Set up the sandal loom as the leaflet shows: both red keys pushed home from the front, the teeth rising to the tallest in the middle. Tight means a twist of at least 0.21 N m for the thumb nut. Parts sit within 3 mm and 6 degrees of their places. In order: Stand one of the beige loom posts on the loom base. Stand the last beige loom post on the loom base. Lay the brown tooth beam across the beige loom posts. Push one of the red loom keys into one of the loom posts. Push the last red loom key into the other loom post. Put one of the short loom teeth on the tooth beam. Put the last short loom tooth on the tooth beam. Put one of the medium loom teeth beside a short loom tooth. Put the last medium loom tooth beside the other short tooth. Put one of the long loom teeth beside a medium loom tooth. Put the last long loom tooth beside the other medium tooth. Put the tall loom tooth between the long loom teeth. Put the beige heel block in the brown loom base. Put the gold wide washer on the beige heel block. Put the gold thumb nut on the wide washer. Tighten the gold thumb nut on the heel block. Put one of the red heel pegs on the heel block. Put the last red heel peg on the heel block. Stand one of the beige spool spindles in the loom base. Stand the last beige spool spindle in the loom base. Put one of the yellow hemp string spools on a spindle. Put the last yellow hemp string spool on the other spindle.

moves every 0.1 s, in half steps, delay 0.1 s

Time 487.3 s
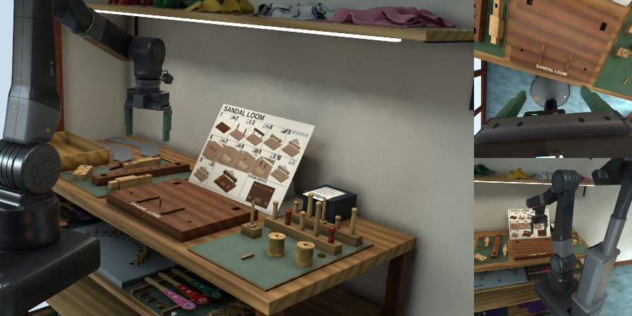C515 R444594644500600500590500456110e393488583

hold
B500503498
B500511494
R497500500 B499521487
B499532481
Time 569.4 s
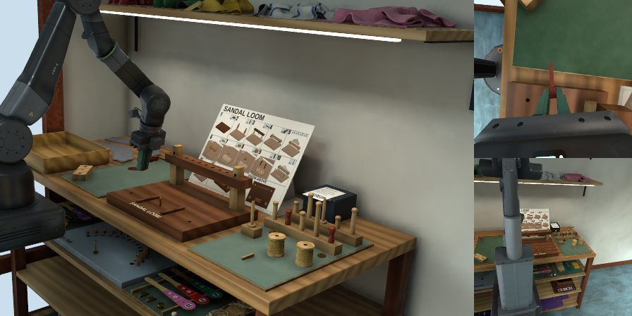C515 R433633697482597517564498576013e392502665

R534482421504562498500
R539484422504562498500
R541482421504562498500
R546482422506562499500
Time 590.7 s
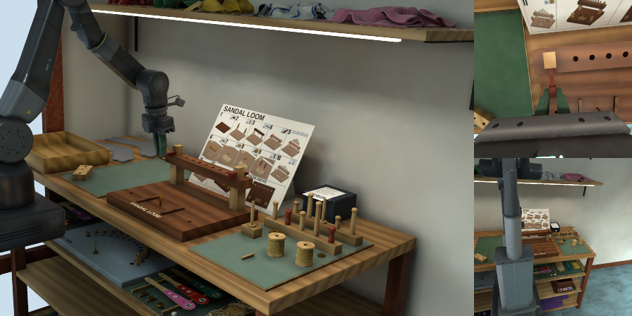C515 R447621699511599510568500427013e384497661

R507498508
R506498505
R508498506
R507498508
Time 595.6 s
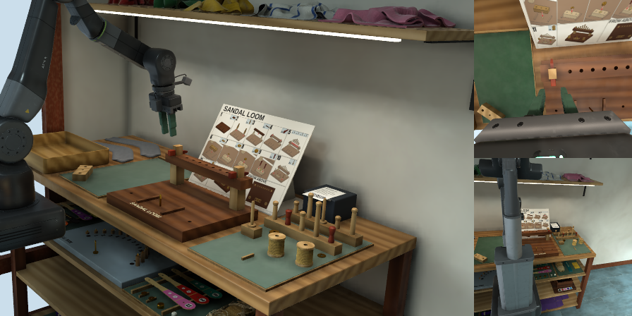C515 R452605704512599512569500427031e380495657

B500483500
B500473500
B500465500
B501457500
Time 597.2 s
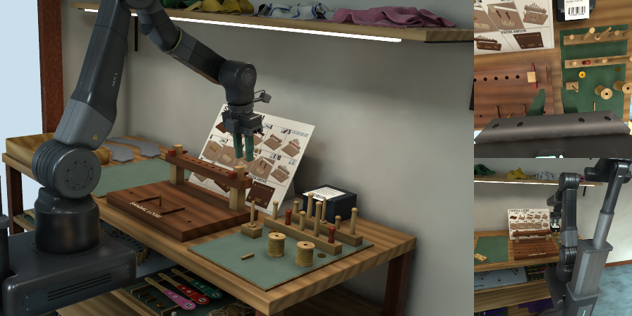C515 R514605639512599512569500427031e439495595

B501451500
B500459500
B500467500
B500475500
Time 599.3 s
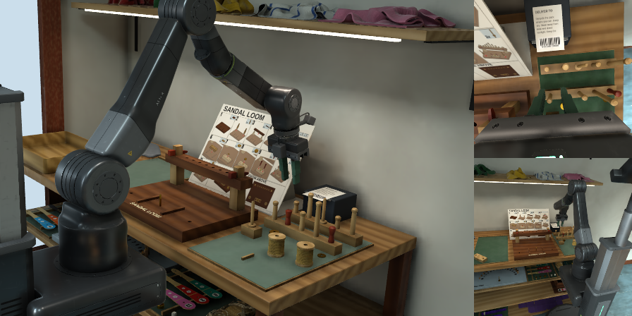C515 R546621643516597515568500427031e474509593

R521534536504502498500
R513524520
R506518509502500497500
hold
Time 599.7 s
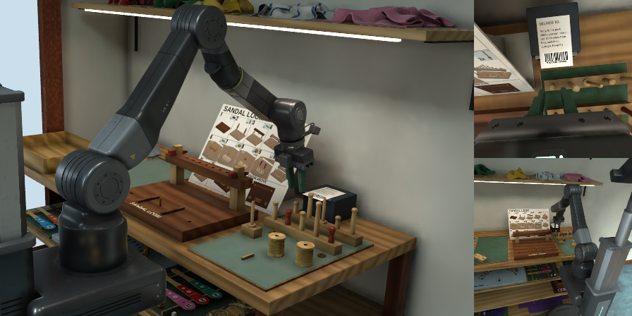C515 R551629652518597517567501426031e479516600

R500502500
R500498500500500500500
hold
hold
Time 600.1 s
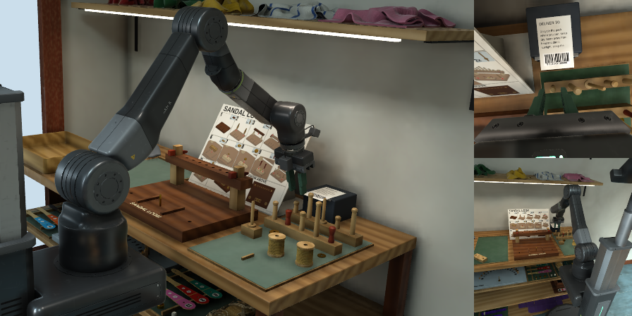C515 R551631652519597517568500426031e480517600

R497516500
R497534500
R497540500
R497534500
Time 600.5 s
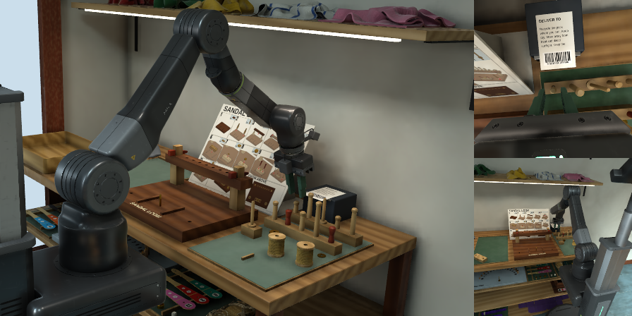C515 R551635653519597517568500426031e481519602

R497526500
R498518499
R498510499
R498504499500500500469
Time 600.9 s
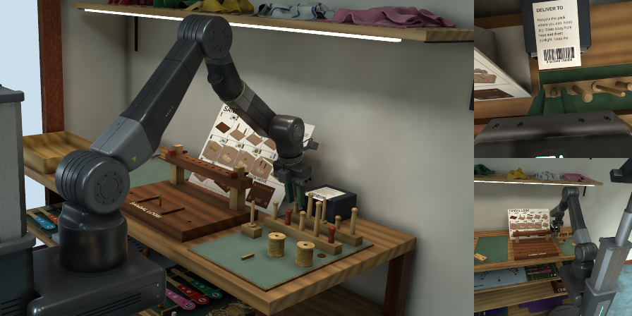C515 R551641653519597517568500426031e483522604

R498502499
hold
R498500499
hold
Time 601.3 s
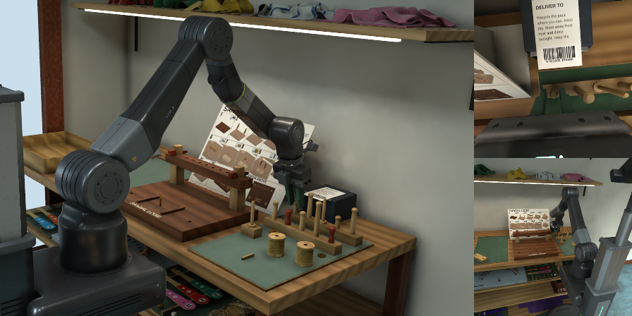C515 R551642653519597517568500426016e483522605

hold
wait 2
R500480497
R497460498
R492442501
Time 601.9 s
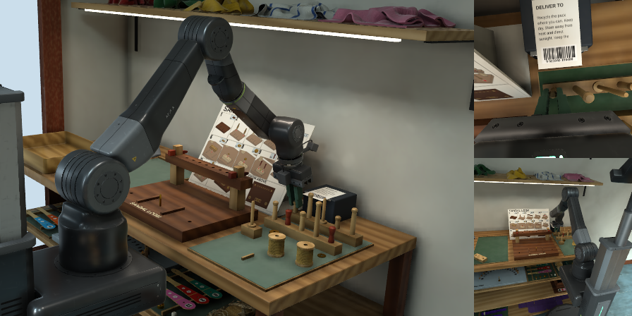C515 R551641653519597517568500426015e483522604

R481436508
R458432523
R434434538
R419442545
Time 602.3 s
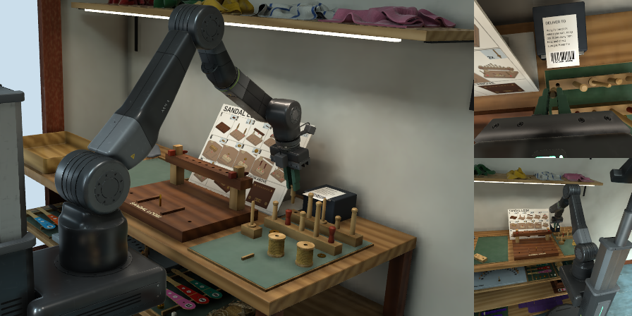C515 R546628655519597518568500426015e476515601

R415450547
R411458549
R410462550
R409466552
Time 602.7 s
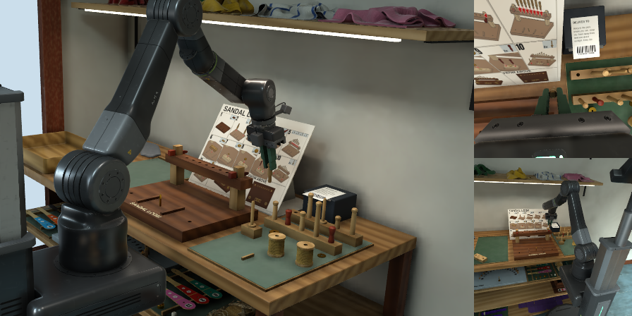C515 R529617665519597517567500426015e464508600

R409468552
R407472551
R407476551
R406480552
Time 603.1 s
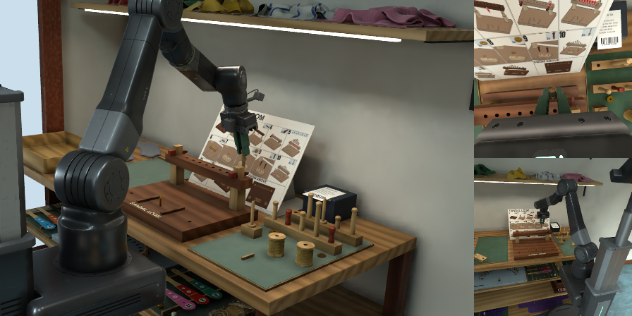C515 R509610677519597517567500426015e453505601

R406484552
R406490552
R406494552
R407498551
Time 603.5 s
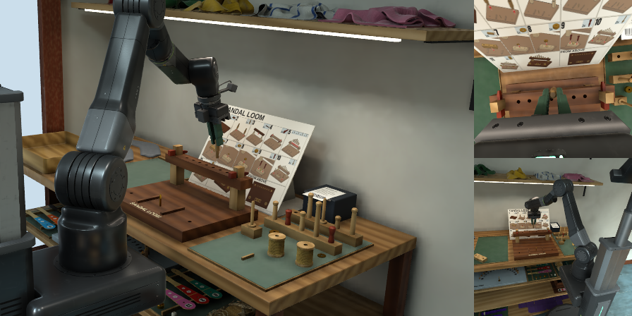C515 R489607688519597517567500426015e443506605

R414502545
R435506534
R458510523
R476510512
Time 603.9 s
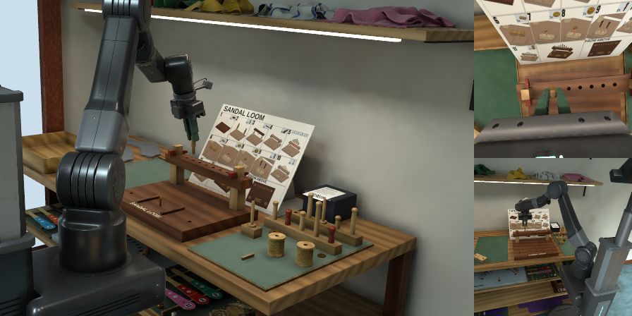C515 R471608698519597517567499426015e436508610

R488512503
hold
R498502499
hold
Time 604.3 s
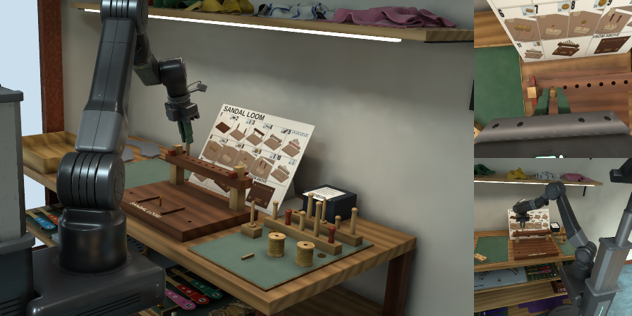C515 R467610700519597517567500426015e434510612

R500498497
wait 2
R501498496
R502496494
hold
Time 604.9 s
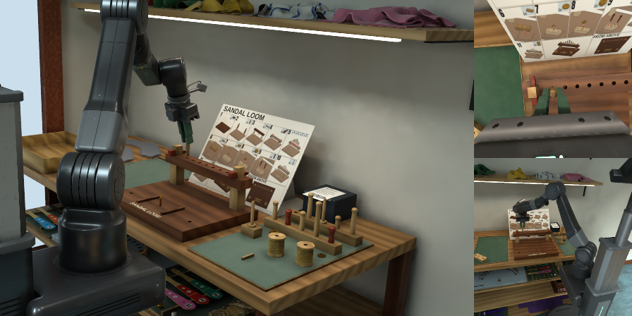C515 R467610700519597517568500426015e434510612

hold
hold
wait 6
R498500499503500502500
R497502500506500505500
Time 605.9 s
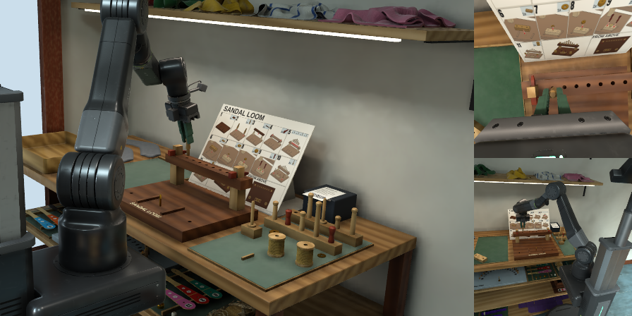C515 R467610700519597517568500426015e435509611

R497504500
R498508499
R500510497
R500510497
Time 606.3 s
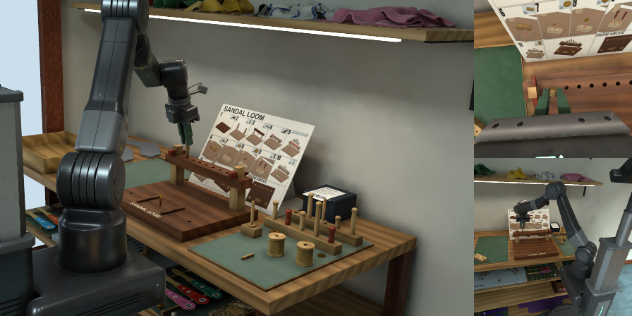C515 R467612700517597520568503426015e435509611

R500508497
R500510497
R500510497
R500508497
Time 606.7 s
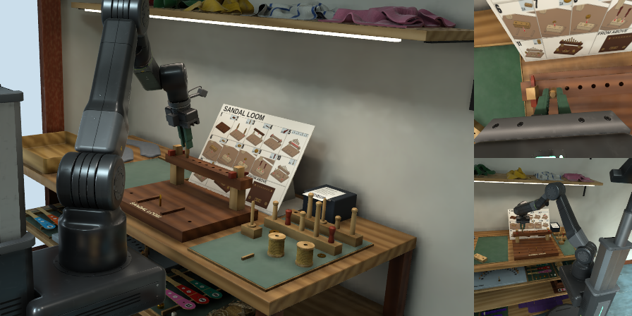C515 R467614700517597520567503426015e435510612

R500508497
R500508497
R500510497
R500510497
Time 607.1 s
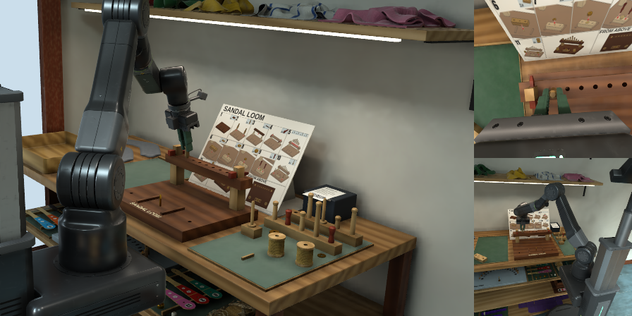C515 R467616700517597520567503426015e435511613

R500510497
R501508498
R500508497
hold
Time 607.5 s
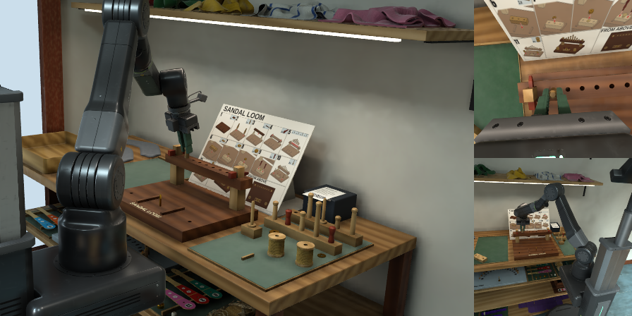C515 R467618700517596520568503426015e435511614

hold
R501498498500500500500
hold
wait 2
R500498497500500500510
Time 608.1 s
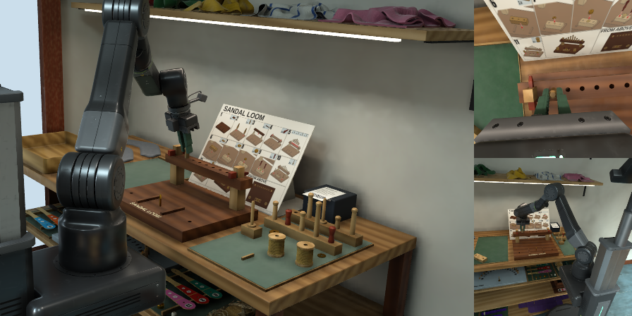C515 R467618700517597520567503426015e435512614

hold
hold
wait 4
R498488496
R496472492502500501500
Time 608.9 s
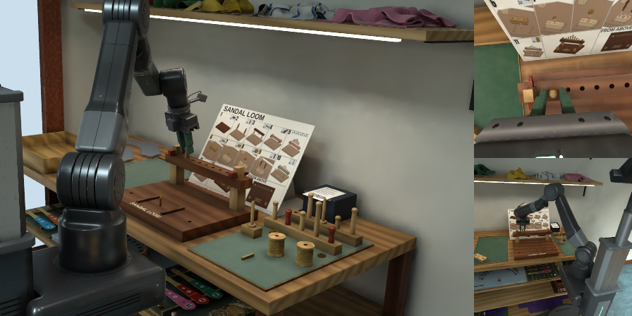C515 R467618700517597520568503426025e435511614

R503452482
R514438471500500500506
R537442458
R562462447
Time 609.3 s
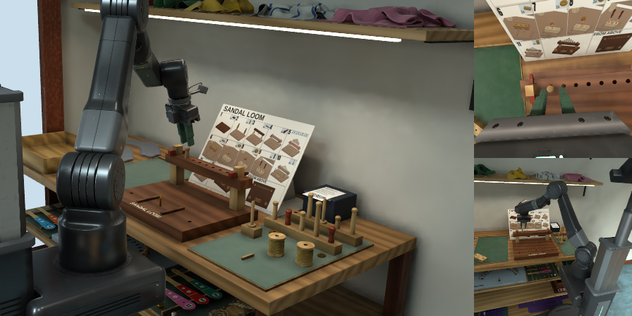C515 R468609697517596520568504426025e435507608

R581484438
R587498437
R587508437498500499500
R587514437
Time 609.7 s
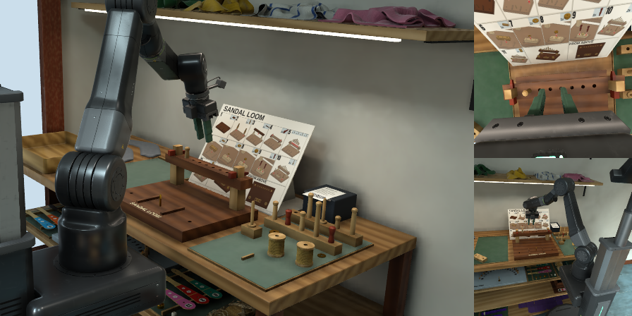C515 R484605686517597520568504426031e441502600

R589518437
R589518437
R588518439498500499500
R588516439
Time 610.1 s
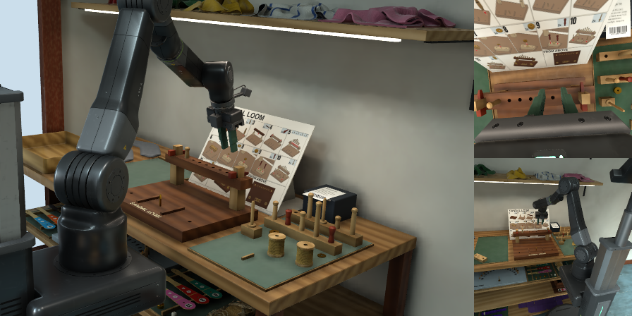C515 R503608673517597520568503426031e450502596

R585516439
R585516439
R588518439
R588518439
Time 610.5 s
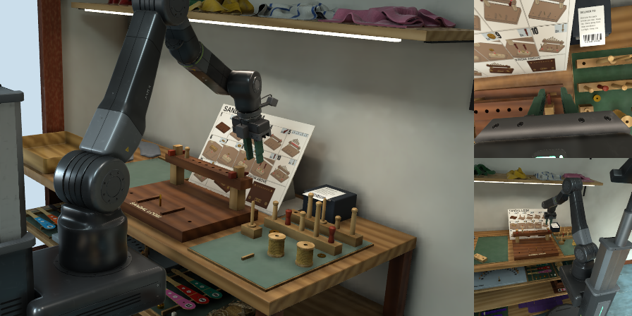C515 R522612660517597519568503427031e459503594

R588518439498500499500
R587516440
R587518440
R587518440500502497500
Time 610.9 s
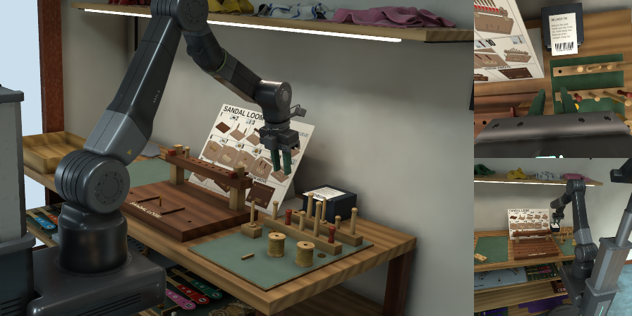C515 R541616648517597519568502427031e470506592

R587518440
R587518440
R584524441498500499500
R580530443
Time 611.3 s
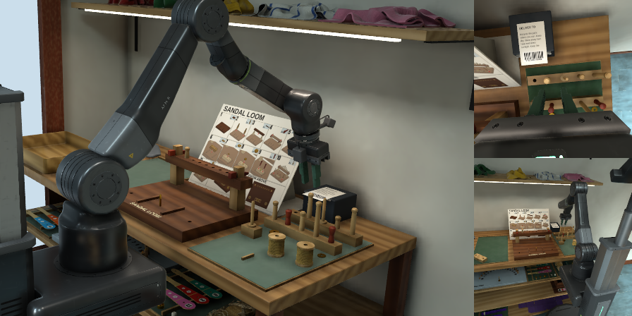C515 R560621635518597519567502426031e482511589

R566532455
R546532469
R523528482
R509524492
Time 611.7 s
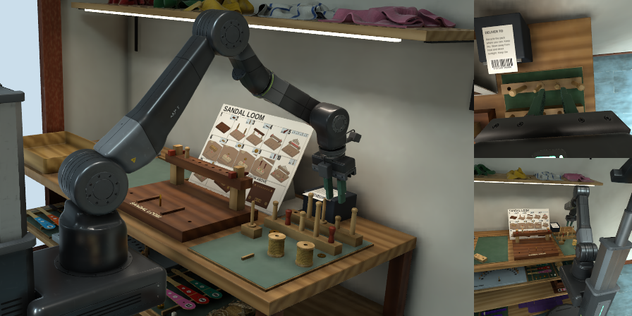C515 R576629625518597518568501426031e494519588

R502514497
hold
R498500499
hold
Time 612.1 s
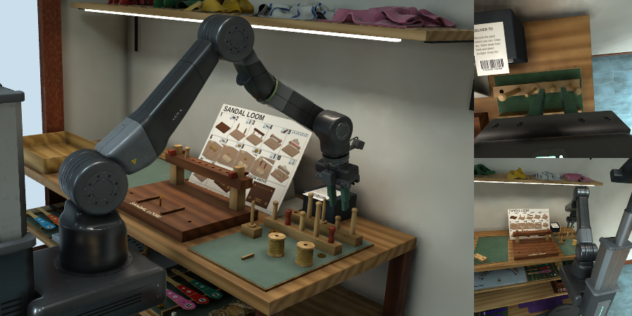C515 R577631625518597518568501426031e495520588

hold
hold
hold
R496498502
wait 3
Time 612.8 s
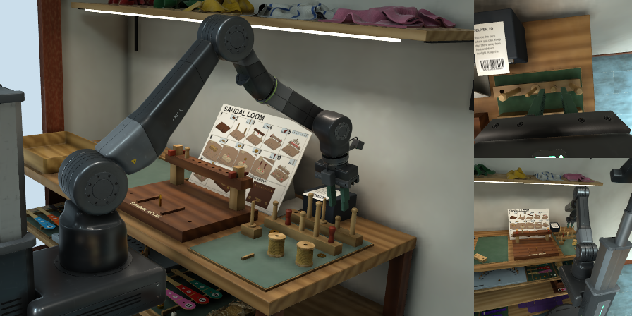C515 R576632625518597518568501426031e495520588

R497516500
R497532500500500497500
R497538500
R499532502
